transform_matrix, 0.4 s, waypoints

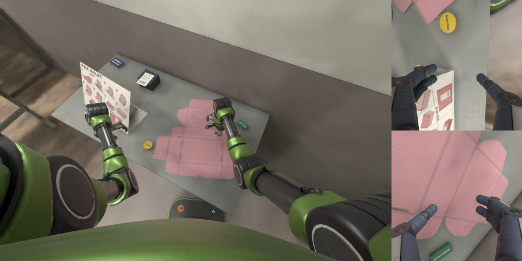R 593 -49 90, 32 26 -91, 77 49 41, 72, tips 0 -46 145, 12 44 145, -12 44 145. L 460 468 135, 25 -16 -96, -79 53 -29, 74, tips 0 46 145, 12 -45 146, -12 -45 146. Base. Camera 98 8 970, 46 4 -89, 9 -100 0
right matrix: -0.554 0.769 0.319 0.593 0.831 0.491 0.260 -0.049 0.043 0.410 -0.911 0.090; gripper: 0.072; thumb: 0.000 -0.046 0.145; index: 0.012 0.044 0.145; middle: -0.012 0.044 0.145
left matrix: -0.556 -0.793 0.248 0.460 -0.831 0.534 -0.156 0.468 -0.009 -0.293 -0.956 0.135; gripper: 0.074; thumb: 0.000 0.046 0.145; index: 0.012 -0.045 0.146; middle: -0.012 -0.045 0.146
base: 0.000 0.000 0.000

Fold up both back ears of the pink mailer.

right matrix: -0.863 0.414 0.289 0.592 0.505 0.703 0.500 -0.099 0.004 0.578 -0.816 0.102; gripper: 0.046; thumb: 0.000 -0.028 0.134; index: 0.012 0.030 0.135; middle: -0.012 0.030 0.135
left matrix: -0.836 -0.490 0.248 0.513 -0.549 0.737 -0.394 0.343 0.010 -0.465 -0.885 0.103; gripper: 0.048; thumb: 0.000 0.030 0.136; index: 0.012 -0.031 0.137; middle: -0.012 -0.031 0.137
